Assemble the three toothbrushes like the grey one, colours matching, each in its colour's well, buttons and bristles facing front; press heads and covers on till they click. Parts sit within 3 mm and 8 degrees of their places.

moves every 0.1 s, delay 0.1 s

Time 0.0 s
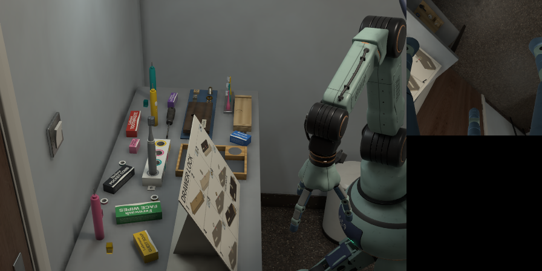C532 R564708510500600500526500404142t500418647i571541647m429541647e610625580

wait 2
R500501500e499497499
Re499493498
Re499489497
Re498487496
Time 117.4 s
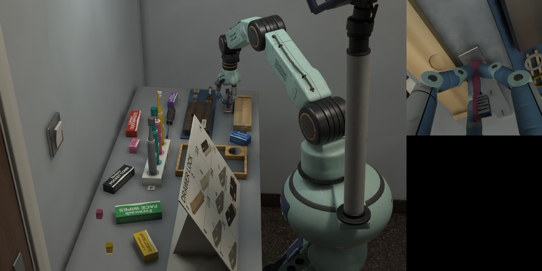C532 R522755741500600500452500588007t500490646i511507646m490506646e547656667

R490475481500485500500
R482476467500475500500
R476478455500468500500
R473476451500463500500t500509495i490493494m513493492
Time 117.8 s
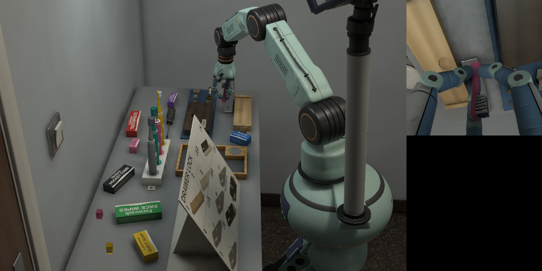C532 R515745727500600501425499566007t500490646i511507646m490506646e544641657

R474473450499459500500t500511495i488492493m514492491
R476473452499458500500t500512494i487491492m516491490
R477473454499459500500i486491492
R478473455499458499500
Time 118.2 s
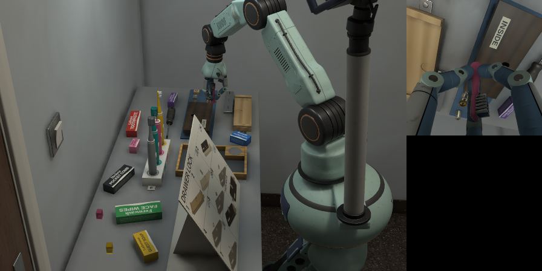C532 R503731704500600501400500502006t500491646i511507646m491505646e541627641

R479473457499459499500
R479473457499458500500
R479475457499458500500
R478475457499459500500
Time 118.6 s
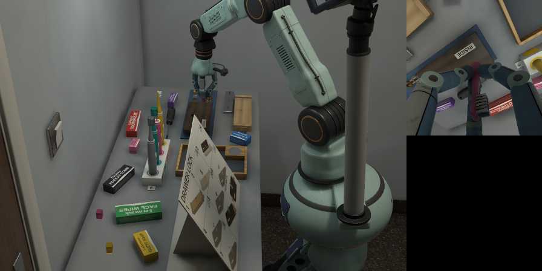C532 R495721687500600501414501449006t500491646i511507646m491505646e541618627

R476475457499459500500
R473476458499458500500
R471477458499458500500
R468477458499459500500
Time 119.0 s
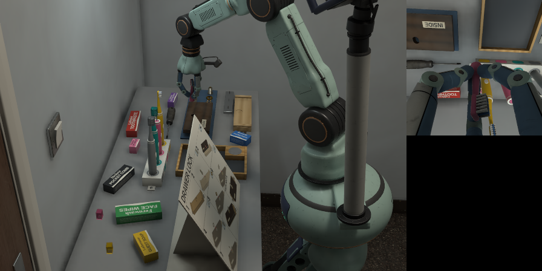C532 R482709665501600501469501405006t500491646i511507646m491505646e542612615

R463478458499459500500
R458482463499462501500
R456490471499466501500
R460504485499472500500
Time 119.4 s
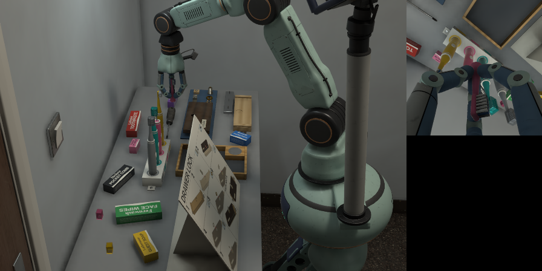C532 R466703651500600501519501402006t500491646i511507646m491505646e537614610

R468517496500478500500
R481523502500485501500
R493521502500491501500
R499513501500495501500t500510495i488492493m514492492
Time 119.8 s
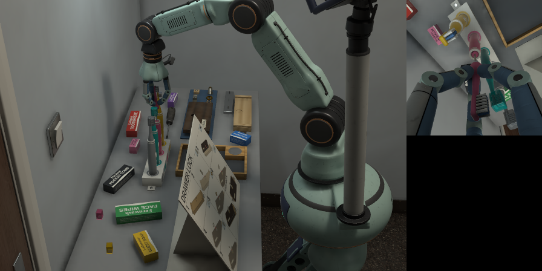C532 R456711651500600501543500410006t500491646i511507646m491505646e528620612

Rt500508496i491493494m511494493
R500501500
hold
hold
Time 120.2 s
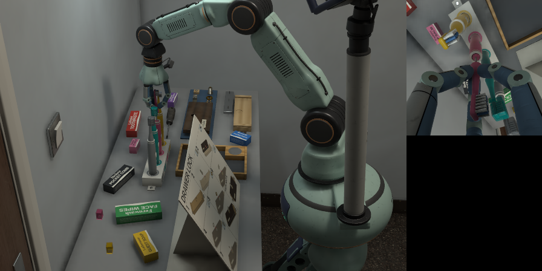C532 R456712651500600501544501410006t500491646i511507646m490506646e528620612

R501502500500496501500
R501504500501492502500
R501504499501493502500
R500504499501495501500
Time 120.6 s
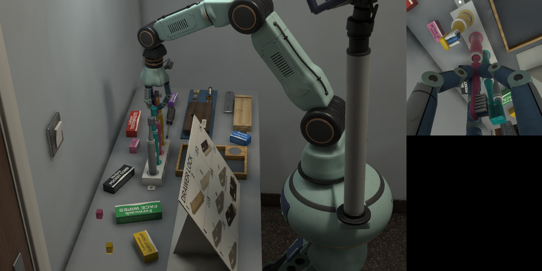C532 R456714651497600501551502414006t500491646i511507646m490506646e529620612

R500506500
R500508500
R500510500
R500512500
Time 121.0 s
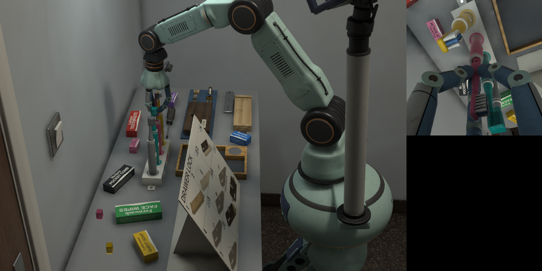C532 R456717651497600502553503415006t500491646i511507646m490506646e528620612

R500514500
R500517500t499510495i489493494m513493493
R501517500t499511494i487492493m514492492
R501518500t499512494i486491492m516491491
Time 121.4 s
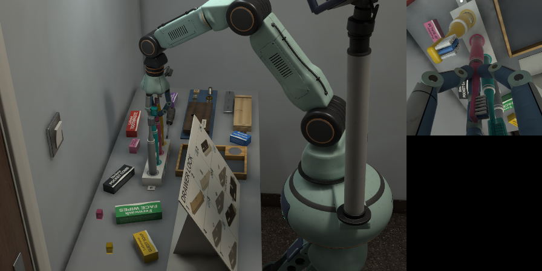C532 R456722651497600502553503415006t500491646i511507645m490506646e527622613

R501513500t500512494i486491492
R501512500
R500508500499500499500
R500504500
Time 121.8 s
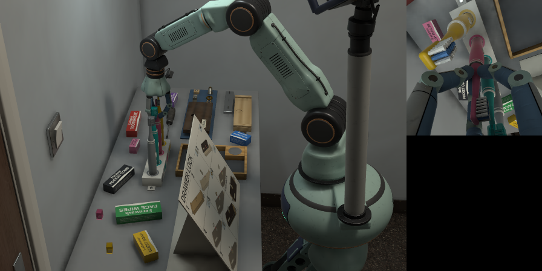C532 R456722651497600502553503416006t500491646i511507645m490506646e527622613

R500501500
R500500500
R500500500
hold
hold
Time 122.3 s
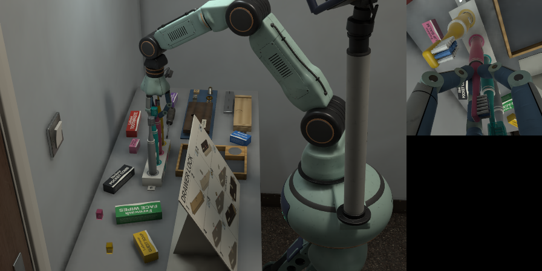C532 R456721651497600501553503415008t500490646i512507646m490506647e527622613

Rt500506497i492495496m508495496
Rt500500499i499500500m501500500
Rt500498500i502501500m498501500
Rt500496500i504502500m497502500
Rt500488500i509505500m491505499
Rt500483500i513508500m486508499
Rt500488500i508504500m490506500
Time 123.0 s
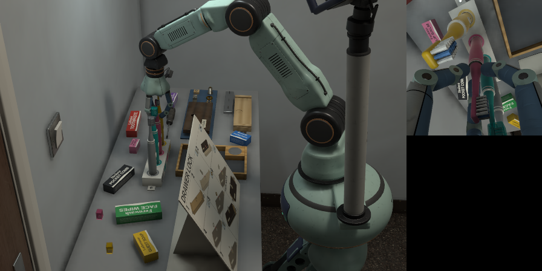C532 R456722651497600501553503415028t500478646i520512646m482510646e527622613

Ri503502501
hold
hold
R500494500
R500483500
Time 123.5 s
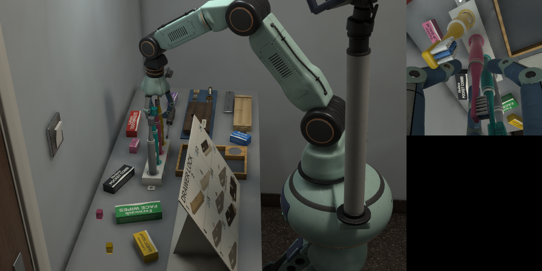C532 R456720651497600501553503415038t500473646i523514647m477513646e527621613

R500470500
R500458501
R499456499500501500500
R497461493500502500500
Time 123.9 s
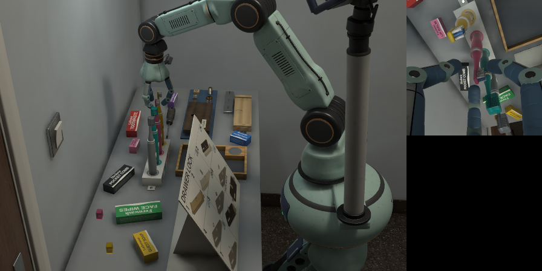C532 R456704650497600502553503415038t500473646i523514647m477514646e531617611

R494469478500504499500
R489476459500506499500
R486484446500508500500
R485492439499510500500
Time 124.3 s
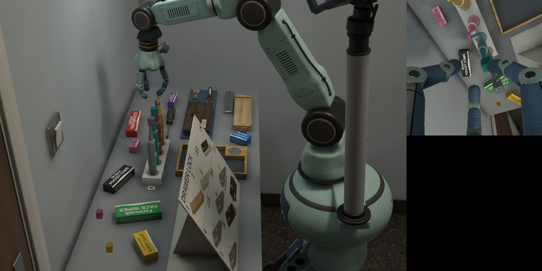C532 R452693635497600502545503411038t500473646i523514647m477514646e533614604

R485503438499511499500
R485514440499511499500
R485524442499512500500
R486531444499512500500
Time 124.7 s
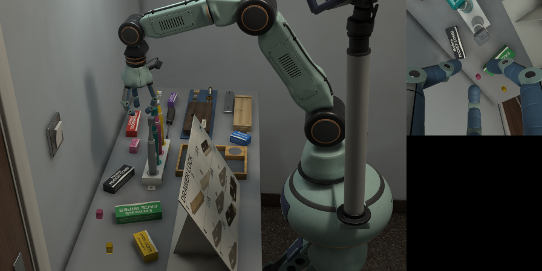C532 R446698608499600502529502404038t500473646i523514647m477514646e530616595

R487534447499512500500
R488535449499513500500
R488537450499513500500
R488538449499512500500
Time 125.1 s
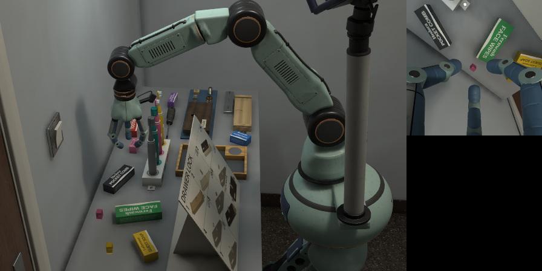C532 R440714585499600501510502401038t500473646i523514647m477514646e522622587

R488538449499512500500
R488537449499512500500
R489537449499512500500
R489538449500511500500
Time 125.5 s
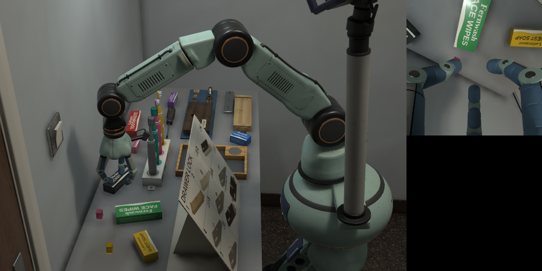C532 R435731562500600501492501400038t500473646i523514647m477514646e512633577

R489537450500510501500
R489536452499509501500
R491529460499508500500
R493523469499506500500
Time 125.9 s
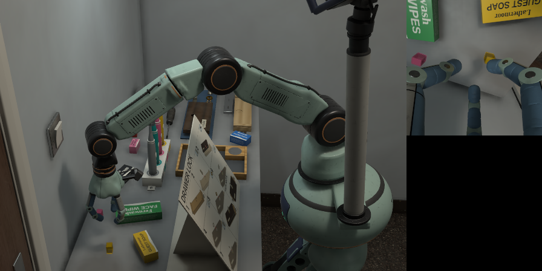C532 R430747540501600501477501403038t500473646i523514647m477514646e505647566

R496514481499503501500
R498506493
R500501499
hold
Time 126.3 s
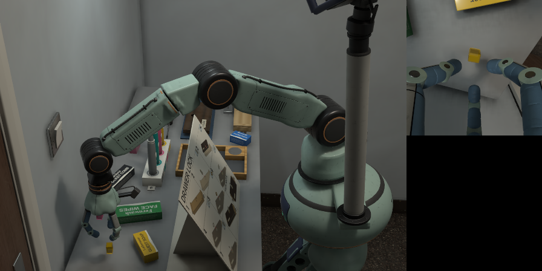C532 R429749537500600500475500403038t500473646i523514647m477514646e503651563

hold
R501506501500493500500t500502500i497498499m502499500
R501512501500486500500t500506498i492495496m507496497
R501515501500481500500t500502500i497498499m502499500
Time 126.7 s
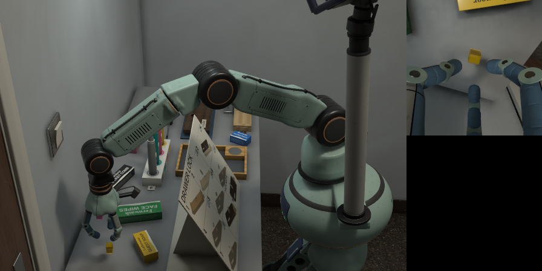C532 R430753537500600500489500401029t500476645i518511645m480511645e503652563

R500516501500480500500t500506498i493495497m507496497
R500519500500485500500t500501500i500500501m500500501
R500521500500493500500t500505498i494496498m507496498
R500518500t500497501i505503502m496502502
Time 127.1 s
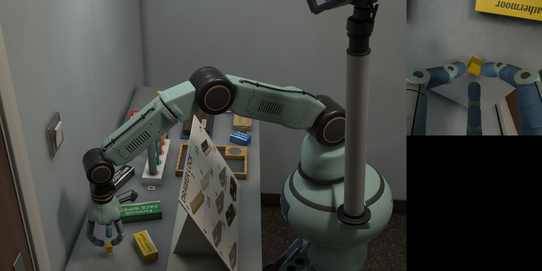C532 R430761537500600500507500400021t500480644i515508644m484509644e501656562

R500512500500499500500t500496502
R500506500t500496502i507504503
Ri503502501
hold
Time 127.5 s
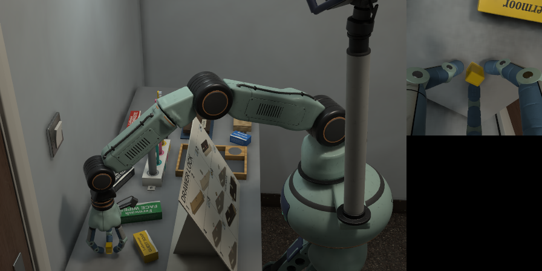C532 R430763537500600500508500400033t500476647i521512646m479512646e500658562

hold
Rt500505500i496498500m504498500
hold
Rt500505500i496498500
Rt500505500i496497500m504498500
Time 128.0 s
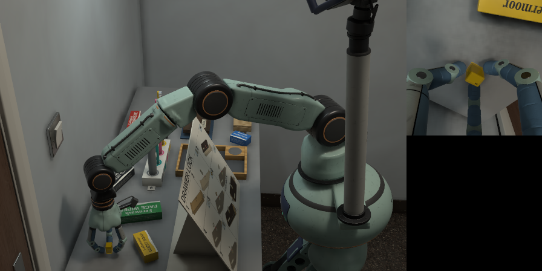C532 R430763537500600500508500400024t500481647i518511647m482510646e500658562

Rt500505500i496497500m504498500
Rt500505500i496497500m504498500
Rt500501500i499500500m502499500
Rt500507496i490494494m509494495
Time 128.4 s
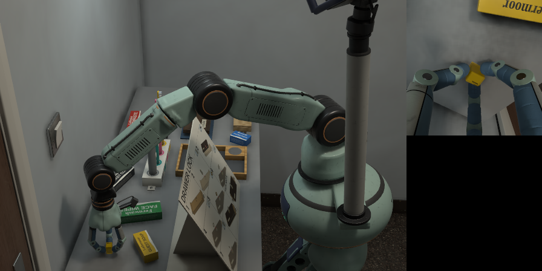C532 R430763537500600500508500400018t500484647i516509647m485509647e500658562

Rt500515492i480489488m519489488
Rt500520488i474485482m526485482
R500495501500501500500i475486483m525486483
R500486503m524487483
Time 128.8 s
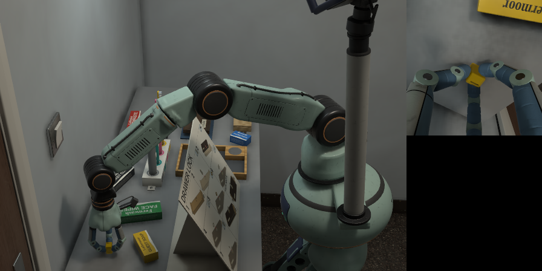C532 R430763537500600500507500400013t500487645i514507646m487507645e501658562

R500478513500504500500t500518490
R500474528500509500500
R500472543500513500500
R501470552500516500500
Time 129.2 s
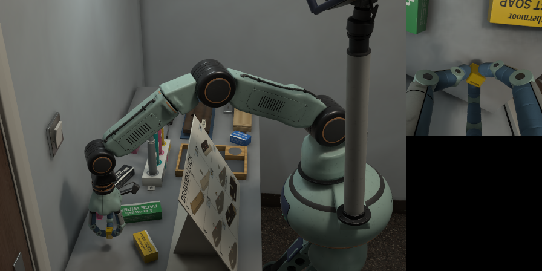C532 R430750552500600500492500400013t500487645i514507646m487507645e503648569

R501468556500519500500
R501466555500520499500
R501465555500521499500
R500464554501522500500
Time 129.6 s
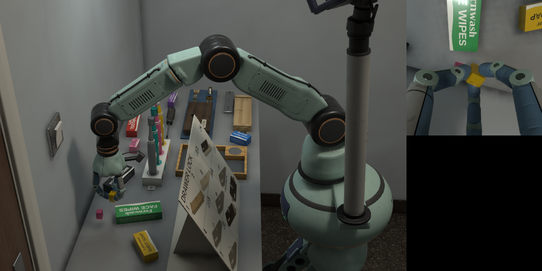C532 R430735576500600499462499408013t500487645i514507646m487507645e508637582

R500464554501523500500
R500464555501524499500
R500465554500524499500
R501465554500524500500
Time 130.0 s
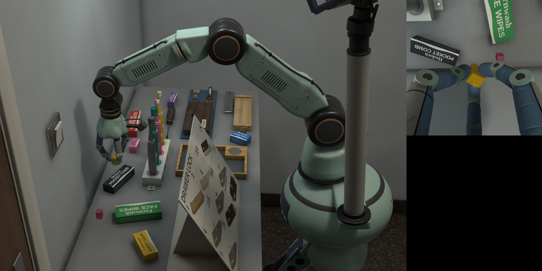C532 R430721597500600499434500425013t500487645i514507646m487507645e512632592

R504466554501523500500
R506467555501523499500
R510469555500523500500
R514472556500523500500i475488483m524488484
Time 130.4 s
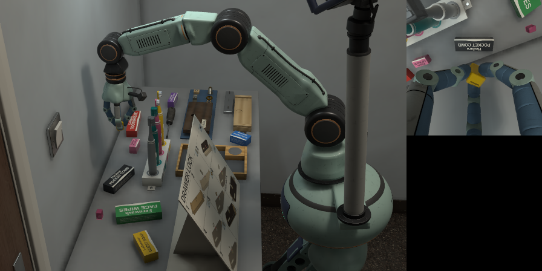C532 R433706622500600499412500453013t500487645i514507646m487507645e516629602

R520474555501522500500
R525477554501521499500
R530480554500521499500
R534485553500520500500
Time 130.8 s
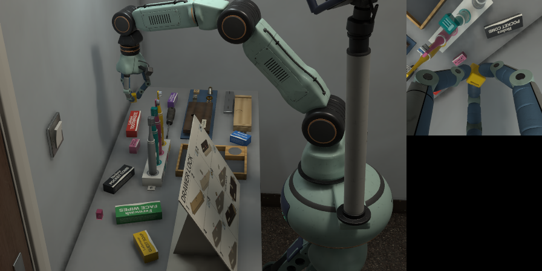C532 R444696646500600499401500484013t500487645i514507646m487508645e523625612

R535492547501517500500
R534499540501514499500
R526507528501509499500
R514513515500505500500
